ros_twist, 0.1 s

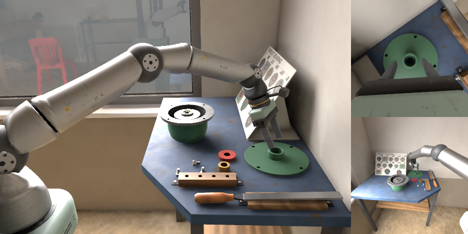R 408 -658 73, -21 -37 -90, -87 50 0, 68. Camera -461 -428 553, 91 9 -41, 8 -100 -5

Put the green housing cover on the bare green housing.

twist: {linear: {x: -0.012, y: -0.009, z: -0.090}, angular: {x: 0.00, y: 0.00, z: 0.00}}
gripper: {position: 0.068}
